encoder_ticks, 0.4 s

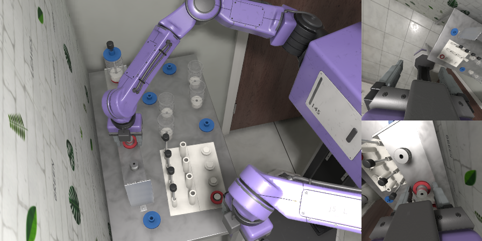R joints 113 36 43 75 -39 -78 -17, 593 -296 945, -2 -2 -100, 90 -43 -1, 54. L joints 147 26 46 93 -12 -97 72, 493 143 1184, 0 0 -100, 0 -100 0, 94. Torso joints 793. Base. Camera 719 318 2020, -24 -48 -85, -90 44 0
3329,2453,2532,2899,1603,1159,1851,54,3719,2346,2570,3108,1917,942,2869,94,793,0,0,2048

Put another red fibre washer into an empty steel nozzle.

3366,2463,2541,2917,1622,1116,1874,54,3720,2347,2570,3110,1916,944,2869,94,793,0,0,2048
